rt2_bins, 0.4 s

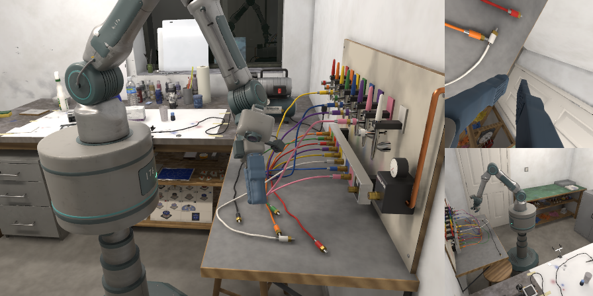R 525 -291 981, 13 -66 -74, 22 -71 67, 21. Base. Camera 543 -916 1363, -14 91 -38, 99 13 -4

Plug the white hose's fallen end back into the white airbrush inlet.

0 129 133 119 151 31 55 196 128 128 128
